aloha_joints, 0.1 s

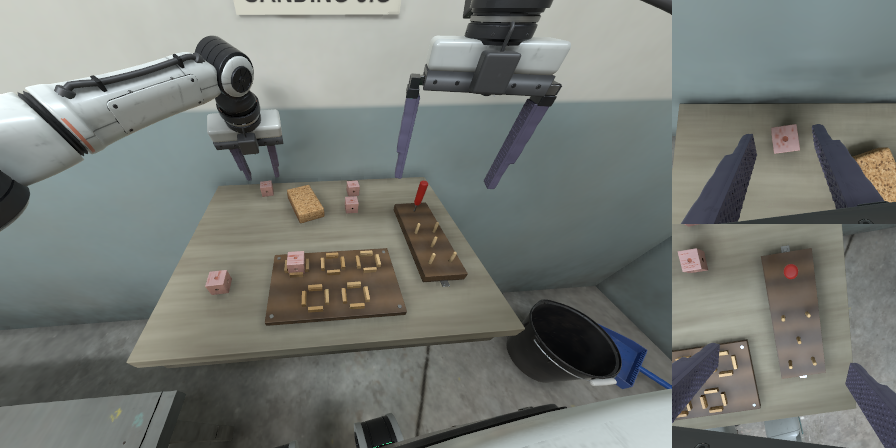R joints 124 49 -95 98 -64 107 -103, 419 -251 180, 0 0 -100, -42 -91 0, 128. L joints 100 9 -90 56 79 -80 50, 675 61 70, 41 1 -91, 1 -100 0, 57. Torso joints 196. Base. Head -12 44. Camera 150 -17 369, 70 -15 -69, -21 -98 0
[1.737, 0.150, -1.578, 0.986, 1.374, -1.398, 0.867, 0.45, 2.169, 0.860, -1.658, 1.718, -1.121, 1.874, -1.800, 1.00, 0.196, 0.000, 0.000, 0.000, -0.211, 0.768]

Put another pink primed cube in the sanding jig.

[1.731, 0.145, -1.582, 0.978, 1.361, -1.383, 0.868, 0.45, 2.169, 0.861, -1.658, 1.718, -1.121, 1.873, -1.800, 1.00, 0.196, 0.000, 0.000, 0.000, -0.210, 0.768]
